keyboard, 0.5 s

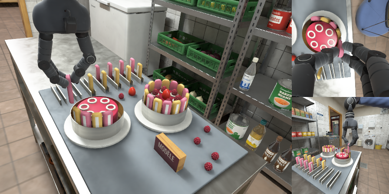R -166 250 444, -2 100 -2, -90 -3 -43, 4, tips 0 -14 177, 15 13 178, -15 12 179. Base. Camera 434, 5 55 83, 100 -9 0

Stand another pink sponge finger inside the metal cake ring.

> f58 w1 k1 q5 l1 x4
